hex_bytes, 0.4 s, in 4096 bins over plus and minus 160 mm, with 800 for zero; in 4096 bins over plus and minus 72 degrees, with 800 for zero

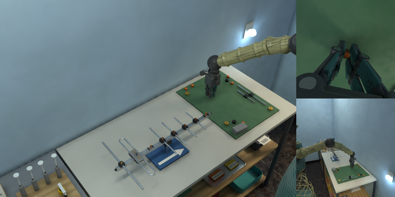R 372 1383 1591, 0 100 0, 80 0 60, 12. Base. Camera 2231, 0 67 75, 100 0 0

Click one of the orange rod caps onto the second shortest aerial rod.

65D4FD595800800800FF5800800800
